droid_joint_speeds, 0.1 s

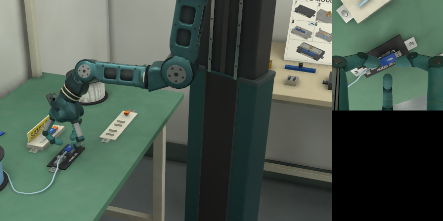R joints 65 0 90 20 -54 147, 258 -313 837, 0 0 -100, -77 63 0, 33, tips 0 -25 137, 21 12 137, -21 12 137. Torso joints 812. Base. Camera 1117 745 1618, -70 -56 -45, -63 77 2

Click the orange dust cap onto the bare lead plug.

[0.31, -0.07, 0.23, 0.27, -0.33, -0.47, 0.78, 0.000, 0.000, 0.000, 0.000, 0.000, 0.000, 0.000, 0.000, 0.000, 0.000, 0.000, 0.000, 0.00]
